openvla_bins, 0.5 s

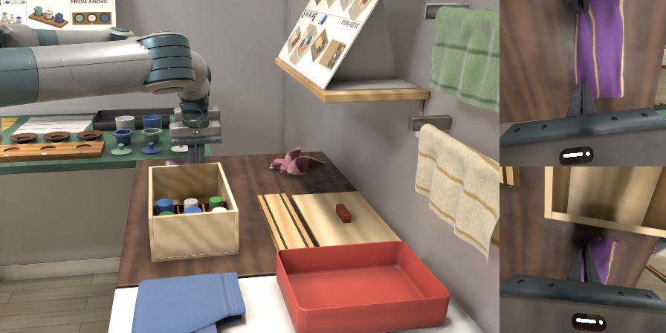R -140 47 1348, 0 94 35, -98 7 -18, 7. L -151 -10 1499, 0 94 35, -98 7 -17, 2. Base. Camera 532, 0 -94 -35

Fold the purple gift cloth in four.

128 128 128 128 128 128 8 128 128 128 128 128 128 7 128 128 128
